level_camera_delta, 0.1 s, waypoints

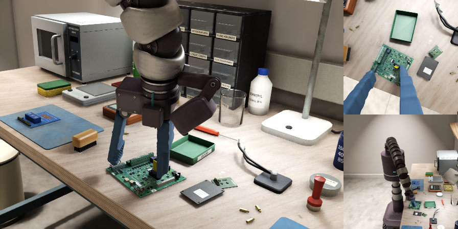R -9 357 614, 2 97 25, 97 4 -25, 81. Camera 394, 2 37 93, 100 -5 0

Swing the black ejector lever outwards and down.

R501509499500502501500
